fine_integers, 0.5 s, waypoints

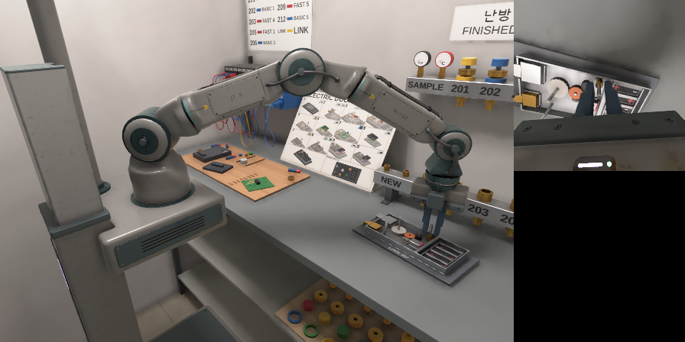R 517 -500 50, 0 0 -100, 24 -97 0, 15. Base. Camera -220 -750 511, 57 72 -40, 77 -64 -5
51693,-50012,4980,-31160,-3847,-50,1478,0,0,0

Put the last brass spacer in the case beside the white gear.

51886,-42553,11369,-31193,-3770,-247,1478,-10,1,-1
